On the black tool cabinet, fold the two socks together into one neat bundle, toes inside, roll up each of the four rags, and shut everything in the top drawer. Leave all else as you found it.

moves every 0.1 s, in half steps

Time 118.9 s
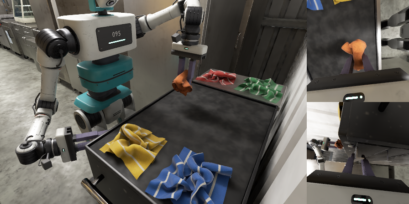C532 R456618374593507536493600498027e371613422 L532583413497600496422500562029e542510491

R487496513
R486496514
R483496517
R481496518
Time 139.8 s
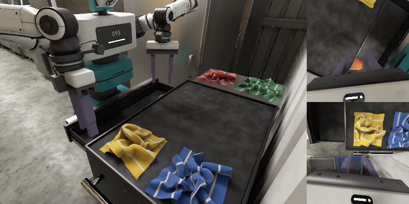C532 R454581339507599491570489430042e375509355 L509584425500600491400500506060e544508497

R462492474499514498500e466506512
R460494476500514497500e464508513
R460496479500516497500e462514513
R461498483502516496500e464516513
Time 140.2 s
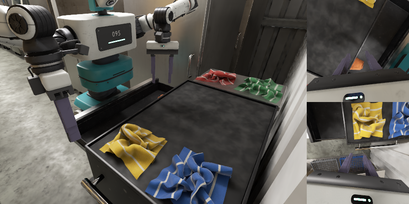C532 R444579333509599491560487421042e367512358 L508584425500600491400500506060e544508497

R460502486505514496500e464518513
R463506489505514496500e466522512
R468510492505514496500e469526509
R475512497506512495500e471530508
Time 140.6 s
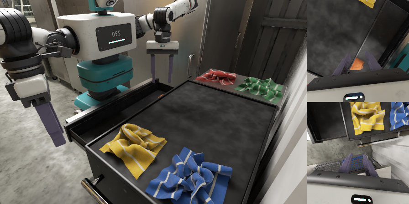C532 R437581331512599494551489415042e359517360 L509584425500600491400500506060e544508497

R480514501508508494500e475530507
R485518504509506492500
R492520509509506492500e481542502
R500522513511504494500e489540499
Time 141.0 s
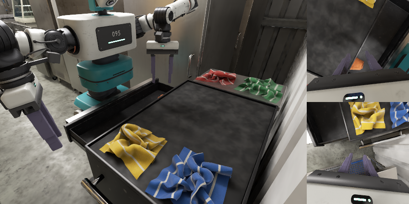C532 R435585332518598500546492412042e354526361 L508584425500600491400500506060e544508497

R508522517511502494500e498540494
R513520520511498494500e501544492
R519518521508496494500e504542489
R526516523508494494500e512538486
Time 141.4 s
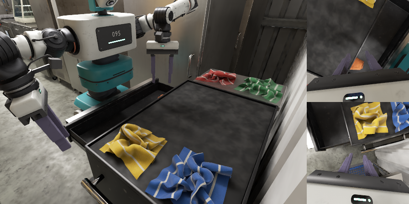C532 R438589337523597508547496412042e354535360 L508584425500600491400500506060e544508497

R532514523507492497500
R533512525506490498500
R536508525505488496500e528526480
R536504525503486497500e529514482 Le500496500
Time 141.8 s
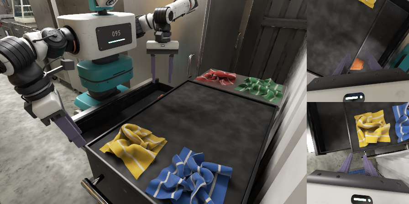C532 R446591342524596514554499416042e359542356 L509584425500600491400500506060e544508497

R537500524500486500500e534508478 L500502500
R539496523498486501500e537506478 Le498500501
R535496521498486501500e535500480
R531492519497486503500e533496481
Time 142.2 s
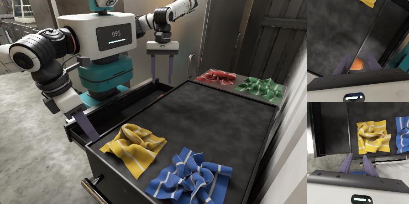C532 R453591347521597515563499422042e366543352 L509584425500600491400500506060e543508497

R528490516495486504500e535490482
R524490514494488505500e533486487 Le500500500
R520490509491488505500e530484486
R518488506491488505500e528480490 Le498498501
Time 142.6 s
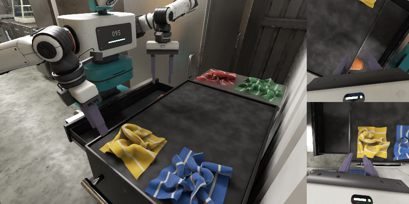C532 R458588350516598512570497429042e374541348 L509584425500600491400500506060e543507497

R515488506491490505500e527476492 Le501506502
R512486503491492505500e523474494
R508486501489492506500e519476495
R506488498489494506500e517478496
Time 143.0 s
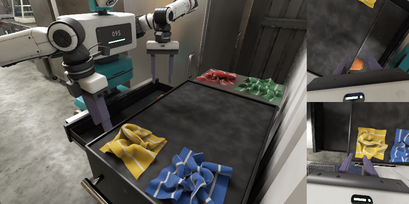C532 R461585350511599505575495434042e379535347 L509584425500600491400500506060e543508497

R505488496492496506500e516476497
R505488496492496506500e516480497
R503488497493496503500e510482500
R500490497493496503500e506482501
